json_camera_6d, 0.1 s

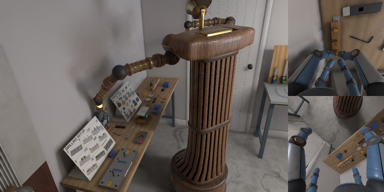R 465 -461 2246, 9 88 46, -95 -7 31, 195, tips 0 -110 179, 109 0 179, 0 109 179, -109 0 179. L -376 290 1921, 5 89 45, 90 -23 37, 22, tips 0 21 179, 21 0 179, 0 -20 179, -21 0 179. Base. Camera 1195, -8 -88 -46
{"right": {"position": [0.465, -0.461, 2.246], "rotation": [-0.309, 0.463, -0.831, -0.947, -0.067, 0.314], "gripper": 0.195, "thumb": [0.000, -0.110, 0.179], "index": [0.109, 0.000, 0.179], "middle": [0.000, 0.109, 0.179], "ring": [-0.109, 0.000, 0.179]}, "left": {"position": [-0.376, 0.290, 1.921], "rotation": [-0.429, -0.384, 0.817, 0.902, -0.230, 0.366], "gripper": 0.022, "thumb": [0.000, 0.021, 0.179], "index": [0.021, 0.000, 0.179], "middle": [0.000, -0.020, 0.179], "ring": [-0.021, 0.000, 0.179]}, "base": [0.000, 0.000, 0.000]}

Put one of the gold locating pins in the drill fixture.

{"right": {"position": [0.466, -0.461, 2.246], "rotation": [-0.309, 0.462, -0.831, -0.947, -0.068, 0.315], "gripper": 0.195, "thumb": [0.000, -0.110, 0.179], "index": [0.109, 0.000, 0.179], "middle": [0.000, 0.109, 0.179], "ring": [-0.109, 0.000, 0.179]}, "left": {"position": [-0.376, 0.309, 1.930], "rotation": [-0.429, -0.385, 0.817, 0.902, -0.223, 0.369], "gripper": 0.022, "thumb": [0.000, 0.021, 0.179], "index": [0.021, 0.000, 0.179], "middle": [0.000, -0.021, 0.179], "ring": [-0.021, 0.000, 0.179]}, "base": [0.000, 0.000, 0.000]}
